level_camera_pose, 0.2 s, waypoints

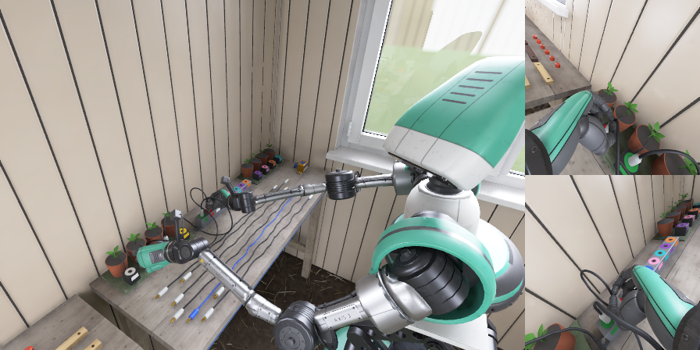R -202 661 893, -84 54 1, 4 4 100, 0, tips 17 41 105, 20 55 106, 6 46 62, -10 43 56, -22 42 51. L -341 654 650, -42 54 73, 86 -3 51, 0, tips 18 -40 108, 19 -53 108, 6 -46 63, -10 -44 56, -22 -42 51. Base. Camera 734, 2 50 87, 100 -3 0
R450665473416554501504504600000t500500500i500500500m500500500r500500500l500500500 L415663412458554573586497551000t500500500i500500500m500500500r500500500l500500500 B500500500

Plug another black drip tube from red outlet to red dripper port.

R449670474417556501505504600000t506528478i506472478l500501499 L413669413459555572586497552000t506470473i507527475m500500499l501500500
